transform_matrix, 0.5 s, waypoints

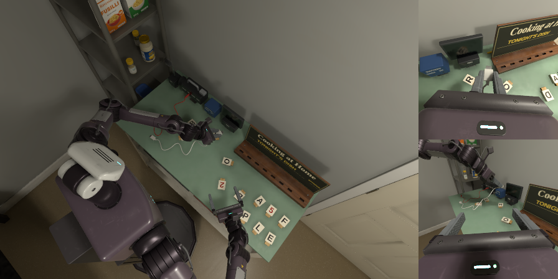R 397 -145 229, 38 91 -19, 92 -38 4, 110. L 580 112 206, 72 -19 -67, -25 -97 1, 20. Base. Camera 170 -288 1389, 27 31 -91, 78 -63 2
right matrix: 0.034 0.925 0.379 0.397 0.194 -0.378 0.905 -0.145 0.980 0.043 -0.192 0.229; gripper: 0.110
left matrix: 0.646 -0.249 0.722 0.580 -0.159 -0.969 -0.191 0.112 0.747 0.009 -0.665 0.206; gripper: 0.020
base: 0.000 0.000 0.000

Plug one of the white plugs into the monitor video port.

right matrix: 0.033 0.925 0.379 0.398 0.194 -0.378 0.905 -0.145 0.980 0.044 -0.192 0.229
left matrix: 0.651 0.152 0.744 0.635 0.105 -0.988 0.111 0.150 0.752 0.006 -0.659 0.081; gripper: 0.000
